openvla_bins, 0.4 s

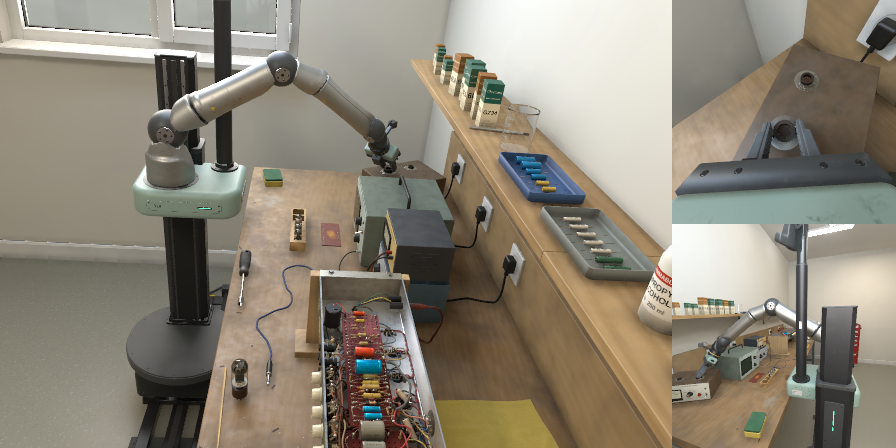R 186 -204 1980, 30 43 85, 83 33 -45, 34. Base. Camera 906, 8 -87 -49

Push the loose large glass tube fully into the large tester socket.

127 124 124 128 129 128 148 128 128 128
